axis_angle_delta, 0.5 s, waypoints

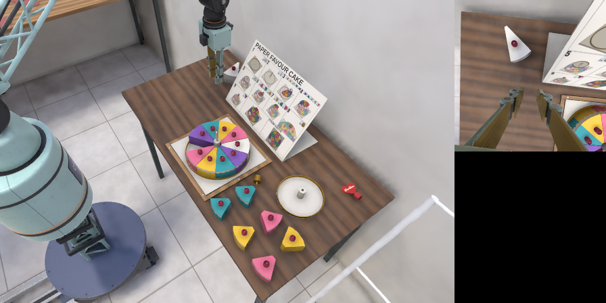R 809 100 122, -2 -1 -100, -4 -100 1, 38. Base. Camera 265 -797 971, 33 49 -80, 83 -56 0

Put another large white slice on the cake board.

position: 14.1 6.4 -1.2; rotation: 0.03 -0.03 1.00 35.5
base: 0.0 0.0 0.0
